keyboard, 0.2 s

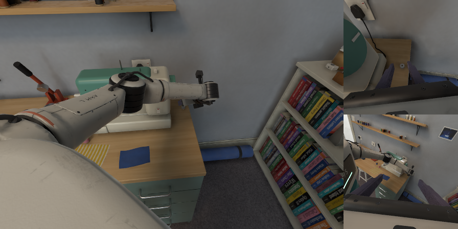R 217 103 81, -45 44 78, 84 -9 54, 128. L 68 523 652, -25 70 66, 93 0 36, 47. Camera 585, 0 68 73, 100 0 0

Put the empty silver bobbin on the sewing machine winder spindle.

L> w5 e2
